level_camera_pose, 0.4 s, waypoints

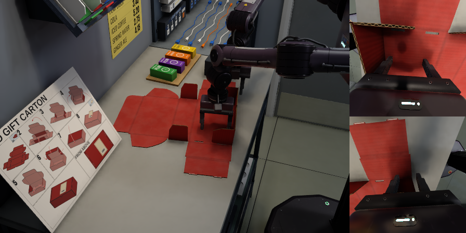R 225 846 1300, 0 100 0, 99 0 -17, 46. L 140 877 1110, 0 100 0, -99 0 17, 83. Base. Camera 891, 0 60 80, 100 1 0
R556711575500600500599500483046 L535719527500600500401500517083 B500500500

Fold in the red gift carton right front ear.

R556711575499600500599501483049 L535722527500600500401500516098
